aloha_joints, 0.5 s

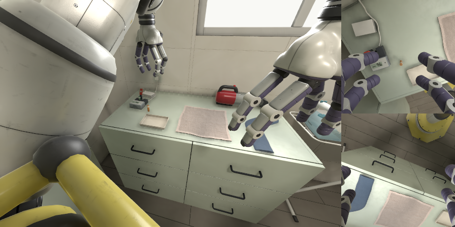R joints 123 20 -86 97 -57 101 127, 535 -50 1122, 0 0 -100, -70 72 0, 202, tips 29 -117 235, 29 116 235, -29 116 235, -29 -116 235. L joints 139 -11 126 72 -140 -85 42, 748 607 1124, 5 3 -100, -6 -100 -3, 85, tips 29 55 235, 29 -55 235, -29 -55 235, -29 55 235. Torso joints 467. Camera 147 50 1349, 68 46 -57, 57 -82 0
[2.419, -0.195, 2.192, 1.253, -2.446, -1.487, 0.734, 0.42, 0.029, 0.055, 0.235, 0.029, -0.055, 0.235, -0.029, -0.055, 0.235, -0.029, 0.055, 0.235, 2.154, 0.357, -1.497, 1.697, -0.995, 1.755, 2.215, 1.00, 0.029, -0.117, 0.235, 0.029, 0.116, 0.235, -0.029, 0.116, 0.235, -0.029, -0.116, 0.235, 0.467]

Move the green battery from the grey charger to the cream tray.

[2.354, -0.162, 2.136, 1.341, -2.410, -1.443, 0.619, 0.42, 0.029, 0.055, 0.235, 0.029, -0.055, 0.235, -0.029, -0.055, 0.235, -0.029, 0.056, 0.235, 2.154, 0.356, -1.497, 1.695, -0.994, 1.757, 2.214, 1.00, 0.029, -0.117, 0.235, 0.029, 0.116, 0.235, -0.029, 0.116, 0.235, -0.029, -0.116, 0.235, 0.466]
